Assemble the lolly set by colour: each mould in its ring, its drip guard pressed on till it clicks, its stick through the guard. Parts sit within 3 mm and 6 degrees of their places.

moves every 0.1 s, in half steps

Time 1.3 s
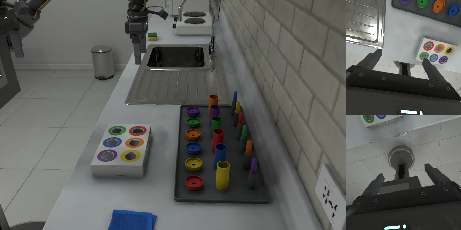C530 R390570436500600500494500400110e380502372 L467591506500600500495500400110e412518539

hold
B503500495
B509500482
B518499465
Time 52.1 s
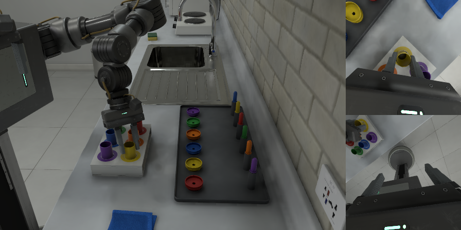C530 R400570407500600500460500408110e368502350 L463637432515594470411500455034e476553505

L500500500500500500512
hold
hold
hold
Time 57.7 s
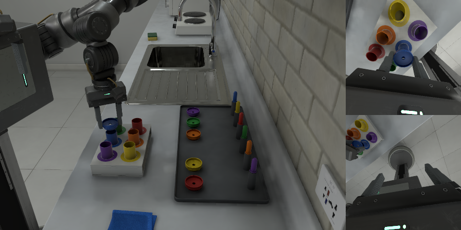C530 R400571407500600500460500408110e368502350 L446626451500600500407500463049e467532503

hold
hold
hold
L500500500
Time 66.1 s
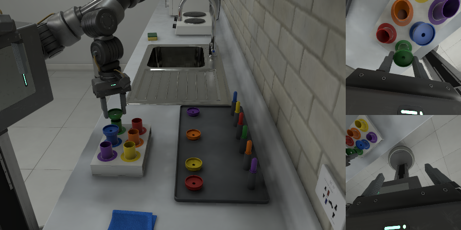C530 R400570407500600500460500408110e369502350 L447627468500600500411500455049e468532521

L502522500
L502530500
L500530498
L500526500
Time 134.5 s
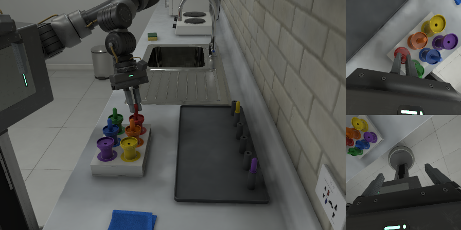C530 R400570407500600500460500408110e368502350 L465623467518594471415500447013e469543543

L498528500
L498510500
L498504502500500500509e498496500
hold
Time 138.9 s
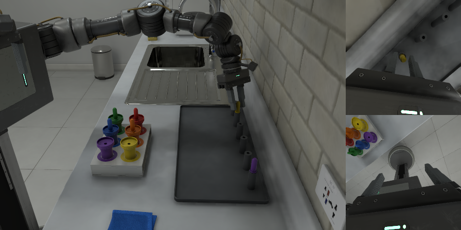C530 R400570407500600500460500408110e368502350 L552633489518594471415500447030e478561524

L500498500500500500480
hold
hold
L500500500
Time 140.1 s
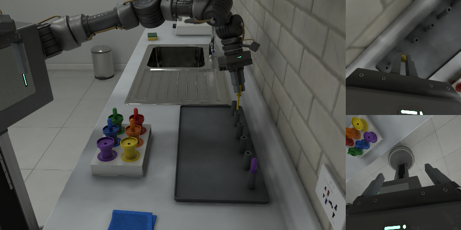C530 R400570407500600500460500408110e369502350 L552616489518594471415500447013e476552520

L466466479
L437474460e481464570
L408474442e476466583
L390474432
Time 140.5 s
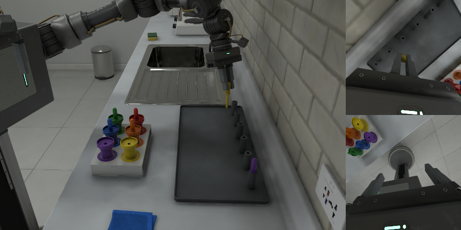C530 R400571407500600500460500408110e368502350 L541611482518594471415500447013e473546530

L381478424
L381482422
L383488422
L385490425e495482495
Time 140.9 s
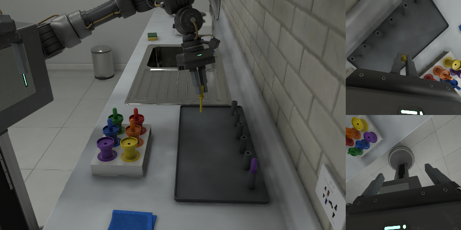C530 R400571407500600500460500408110e368502350 L515607465519594471415501447013e471543537

L381490424e496476479
L381488424e495470466
L379488424e491460455
L381492422e490456443
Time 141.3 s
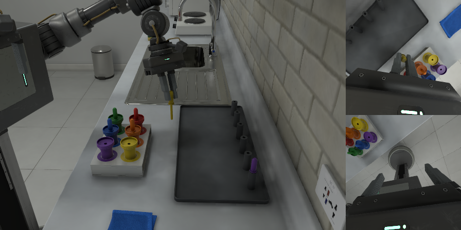C530 R400570407500600500460500408110e369502350 L491604450519594471415501447013e469537532

L381494422e490460432
L383496424
L395500433
L413506445
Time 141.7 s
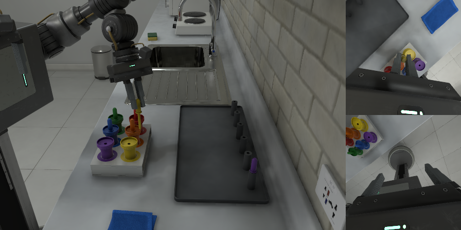C530 R400570407500600500460500408110e368502350 L471604437519594471415501447013e467530517

L442516463
L468522479
L487522493
L496518499
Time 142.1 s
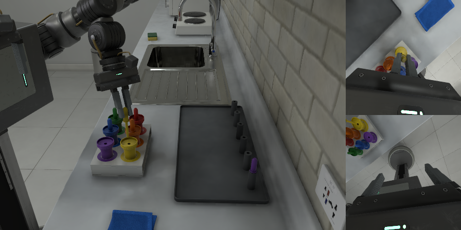C530 R400570407500600500460500408110e368502350 L463607432518594471415500447013e467530509

hold
hold
hold
L500514500
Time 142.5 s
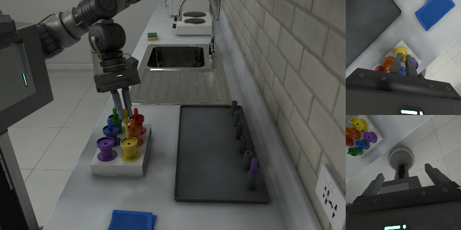C530 R400570407500600500460500408110e368502350 L463609432518594471415500447013e467531509

L502526500
L502530500
L502522500
hold
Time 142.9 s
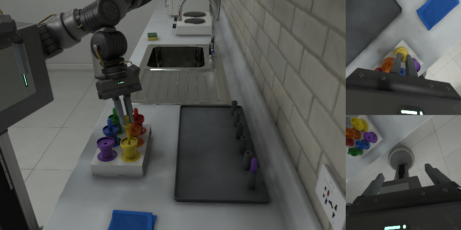C530 R400571407500600500460500408110e368502350 L463614432518594471415500447013e469535508

L498504500
L498500500
hold
hold
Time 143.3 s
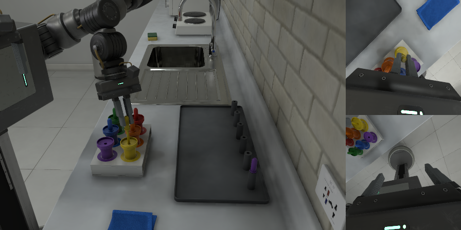C530 R400570407500600500460500408110e368502350 L463614432518594471415500447013e469535508

L500514500e500502498
L500532500
L500550502
L500556500
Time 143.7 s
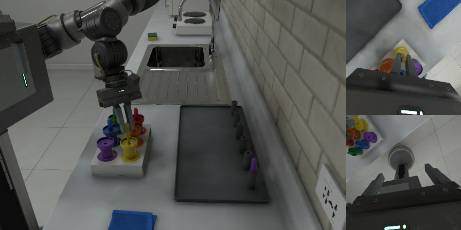C530 R400570407500600500460500408110e368502350 L463621432518594471415500447013e471538507

L500548500
L500528500
hold
L498502502500500500509
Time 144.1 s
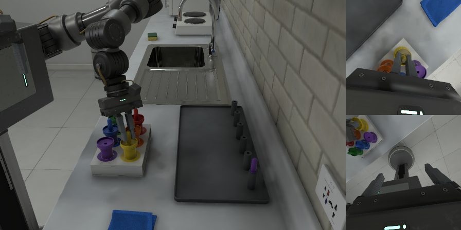C530 R400570407500600500460500408110e368502350 L463626432518594471415500447013e472543505

hold
hold
hold
hold
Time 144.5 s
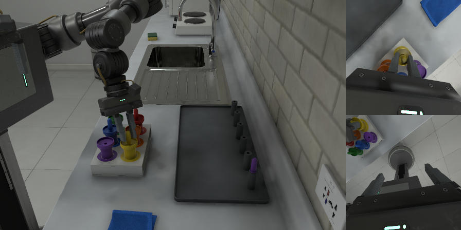C530 R400571407500600500460500408110e368502350 L463626432518594471415500447022e472543505

hold
L500482500
L500464500
L500450500
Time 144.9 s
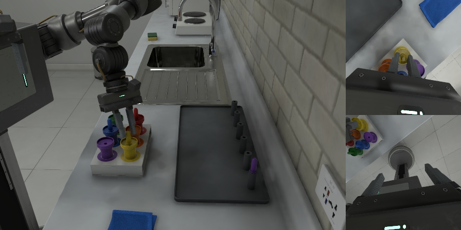C530 R400571407500600500460500408110e368502350 L463622432518594471415500447022e472541506

L502448498
L524460493e490474510
L550474486498500500508
L587488475495498497500
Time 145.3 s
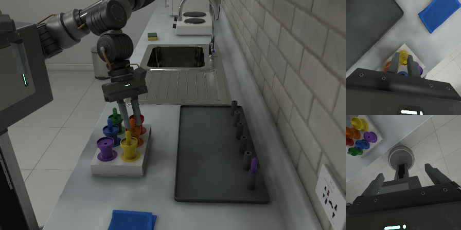C530 R399570407500600500460500408110e368502350 L469614430518594470415500447022e470536508

L613494467489496494500
L626498463488496491500e514530503
L631500462484496488500e513528499
L631500460484494488500e512532492
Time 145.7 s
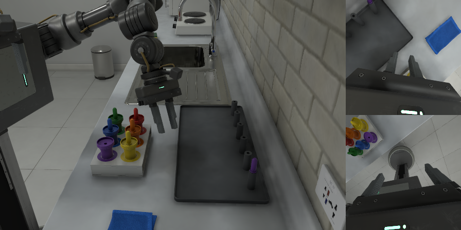C530 R400570407500600500460500408110e369502350 L492614423523590464416499445030e472541509

L631502462484494487500e512536484
L633506460482494486500e511538476
L633506460482494486500
L633508462484494488500
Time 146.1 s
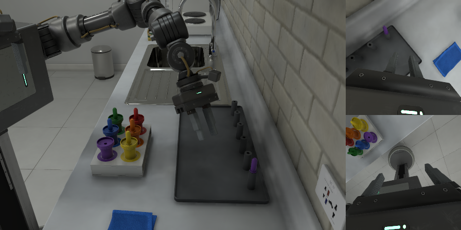C530 R400570407500600500460500408110e368502350 L518615415532583455419500442030e475549504

L628510464488496489500
L620514464491496492500
L605516467e483540396
L577520475e479540404
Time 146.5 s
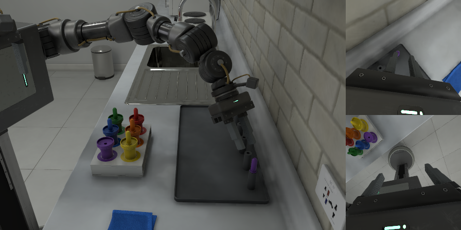C530 R400571407500600500460500408110e368502350 L544618408536579451420499440030e474558488

L549518482e481534426
L522520492e490528461
L509514498
L502508500
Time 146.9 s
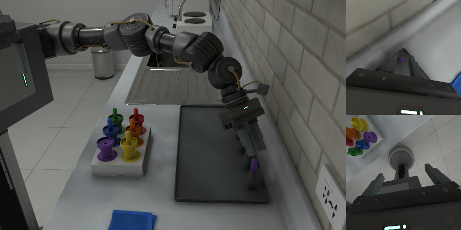C530 R400570407500600500460500408110e368502350 L549621407537579451420500440030e471563478

hold
hold
hold
hold
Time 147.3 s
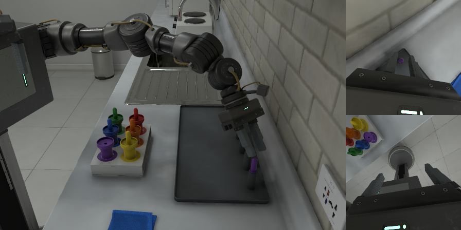C530 R400571407500600500460500408110e368502350 L549621406537579451420500440030e471564478

L500516500
L498534502
L498550500
L500552500
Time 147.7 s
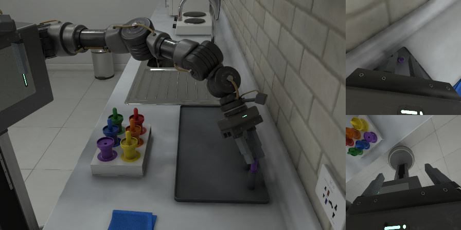C530 R400570407500600500460500408110e368502350 L549629406537579451420500440030e472567479

L500540500
L500520502
L500506500
hold
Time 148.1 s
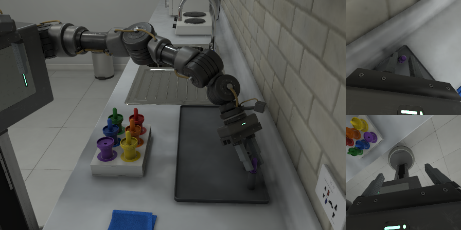C530 R400570407500600500460500408110e368502350 L549633406537579451420500440030e472570479

L500500500
L500500500500500500480
hold
hold
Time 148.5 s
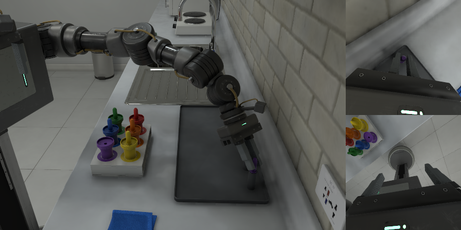C530 R400571407500600500460500408110e368502350 L549633406537579451420500440013e472571478

hold
hold
hold
L500480500
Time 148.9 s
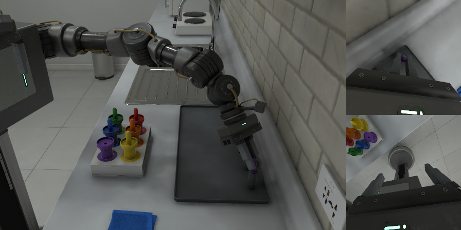C530 R400570407500600500460500408110e368502350 L549633406537579451420500440013e472571478

L500456500
L500422500
L498404502
L498408502
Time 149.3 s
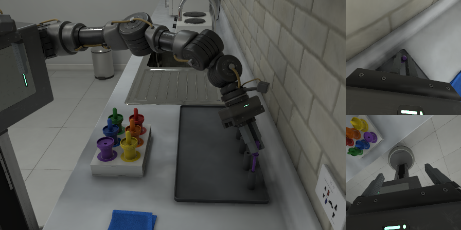C530 R400570407500600500460500408110e368502350 L549617407537579451420500440013e471563478

L494428501e490456498
L477452503500502500500e504454538
L455466511500504500500
L418472522500514502500
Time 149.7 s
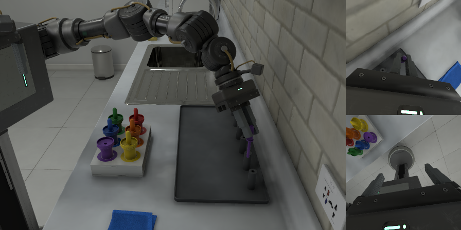C530 R400571407500600500460500408110e368502350 L543608408536579450419500441013e471553484

L388472530500522502500
L368472534500530500500
L362476532500536500500
L358480532500540502500
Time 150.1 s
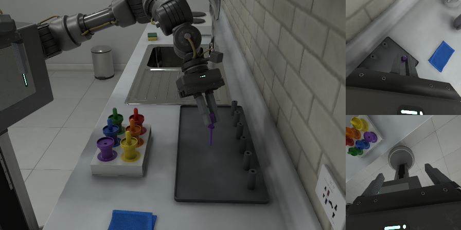C530 R400570407500600500460500408110e368502350 L516602414526578444409501459013e474547508

L359482530500540502500
L360484532502538502500
L360484532502538502500
L358486532502540502500e489486553
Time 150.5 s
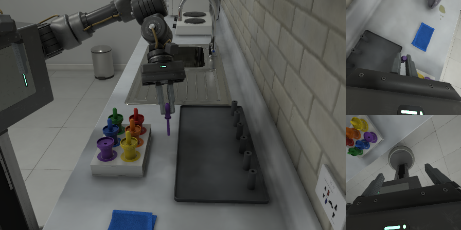C530 R400570407500600500460500408110e368502350 L488599421510578439401501485013e473545523

L358490532502538502500e488484547
L360494532502532502500e490486539
L360498532500524502500e491490531
L369512532502514502500e492488517
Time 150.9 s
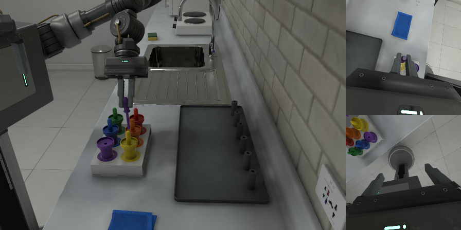C530 R400571407500600500460500408110e368502350 L461598428498578438400501504013e471542532

L379526530
L412542520
L449552510
L481544504
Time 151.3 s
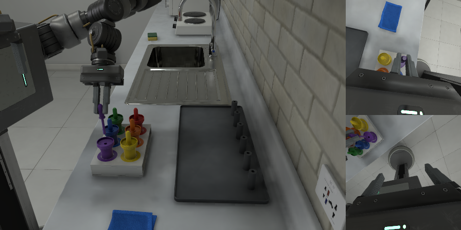C530 R399570407500600500460500408110e368502350 L445606431497579439400500505013e472542530

L496526501
L498512500
hold
hold
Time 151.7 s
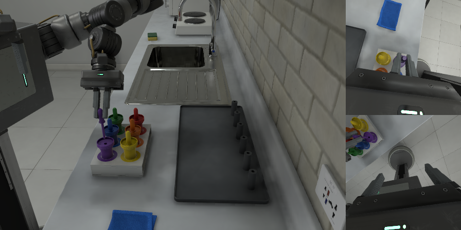C530 R400570407500600500460500408110e368502350 L445608431497579439400500505013e473544529

L500500500
hold
hold
L500512500
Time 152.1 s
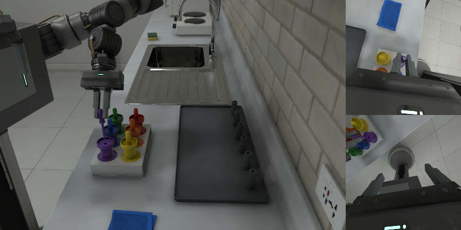C530 R400571407500600500460500408110e368502350 L445608431497579439400500505013e473544529

L500524500
L500528500
L502522500
L500512500
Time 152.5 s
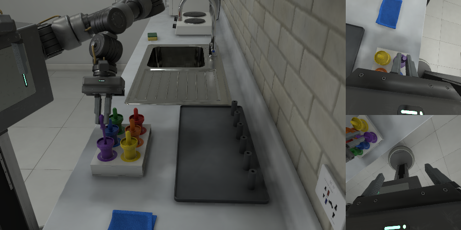C530 R400571407500600500460500408110e368502350 L445613431496579439400500506013e474548529

L500504500
hold
L500500500
hold
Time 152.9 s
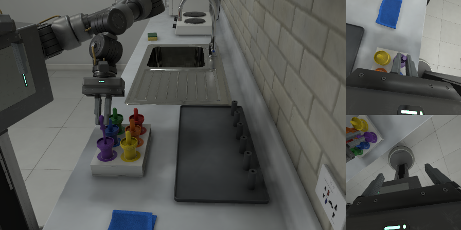C530 R400570407500600500460500408110e368502350 L445614431497579439400500505013e474548529

L500508500
L500522500
L500540500e509528494
L500556500e512540490
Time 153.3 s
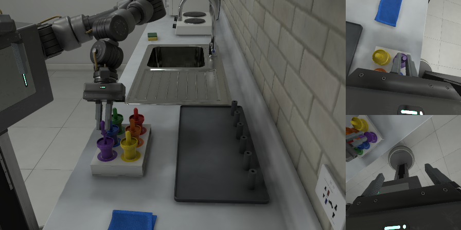C530 R400570407500600500460500408110e368502350 L445618431497579439400500505013e475552528

L500554500e512540492
L500538500e509532496
L500518500e504516499
Le502504500
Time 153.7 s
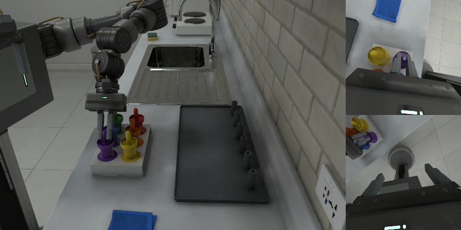C530 R400571407500600500460500408110e368502350 L445626431497579439400500506013e477558527

L498502502500500500510
L498500500500500500509
L500500500
hold
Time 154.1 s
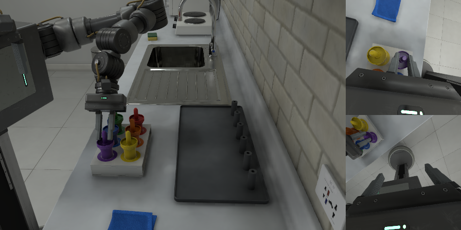C530 R400571407500600500460500408110e369502350 L445626431497579439400500505022e477558526

hold
hold
hold
hold
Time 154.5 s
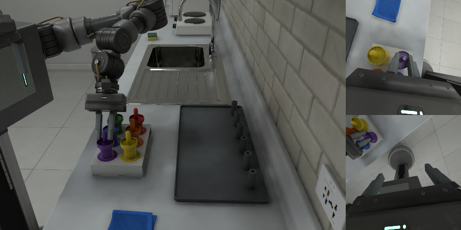C530 R400570407500600500460500408110e369502350 L445626431497579439400500505022e477558527

L500480500
L500456500500500500540
L499424504500500500540
L501404513500500500540
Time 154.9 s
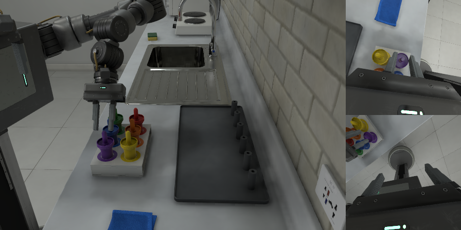C530 R400571407500600500460500408110e369502350 L445616432496579439400500505039e475552528

L516404540500500500540e465438568
L527422565500500500534
L531446576
L529468567
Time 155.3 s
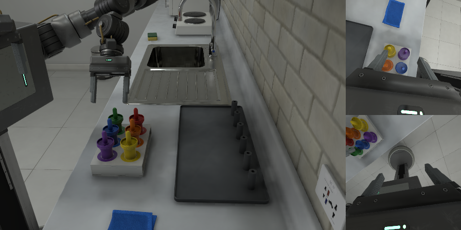C530 R400570407500600500460500408110e369502350 L450601444497579438400500505080e468543545

L519486545
L510494520
L503498505
hold
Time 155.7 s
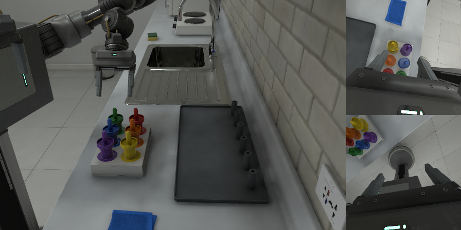C530 R400570407500600500460500408110e369502350 L452600448497579439400500505080e466545552

hold
hold
hold
hold
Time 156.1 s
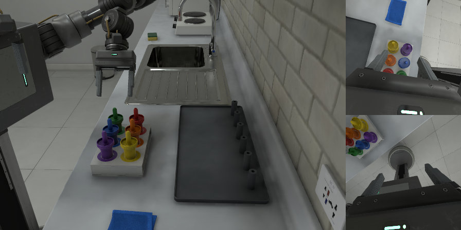C530 R400570407500600500460500408110e369502350 L453600449497579439400500505080e466545552

hold
hold
hold
hold
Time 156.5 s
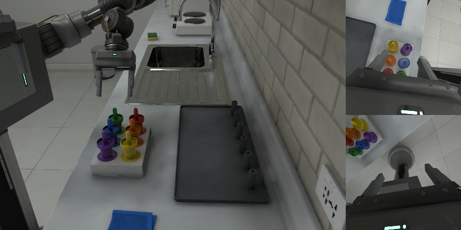C530 R400570407500600500460500408110e369502350 L452600448497579439400500505080e466545552

hold
hold
hold
hold
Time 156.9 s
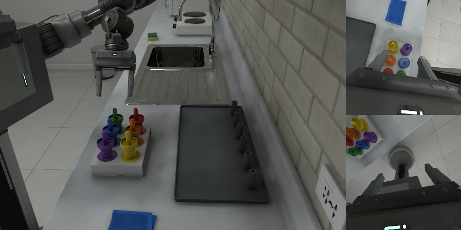C530 R400570407500600500460500408110e369502350 L452600448497579439400500505080e466545552

hold
hold
hold
hold
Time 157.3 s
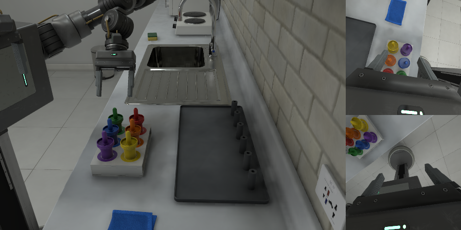C530 R400570407500600500460500408110e369502350 L452600448497579439400500505080e466545552

done
